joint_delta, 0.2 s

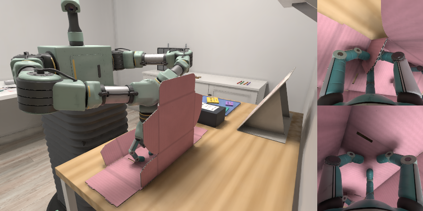R joints 88 20 -97 90 -122 99 40, 515 -62 2, 1 0 -100, -100 -1 -1, 34, tips 0 -25 133, 22 12 132, -22 12 133. L joints 94 34 -107 116 -148 80 40, 545 114 26, 51 -10 -86, 74 -46 49, 1, tips 0 8 132, 12 -3 130, -5 -1 133. Torso joints 262. Base. Camera 879 -479 396, -58 74 -33, 79 62 1

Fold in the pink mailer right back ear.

R488498494495494492502507t500500501i502505505m497504505 L466493490478477483506499t500490493i487503494m515506488 T499 B500500500
